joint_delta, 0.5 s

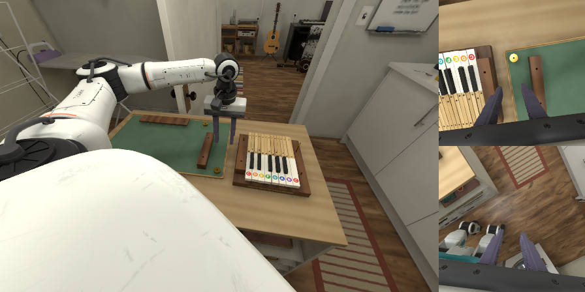R joints 88 70 -57 130 -70 113 -116, 310 -290 1075, 0 1 -100, -1 -100 -1, 40. L joints 82 70 -80 101 -93 92 -110, 443 389 939, 1 0 -100, -62 78 0, 44. Torso joints 376. Base. Head 48 44. Camera 125 61 1348, 48 53 -70, 75 -67 0

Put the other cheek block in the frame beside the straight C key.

R500500500500499500500500 L449614491513498443411500 B500500500
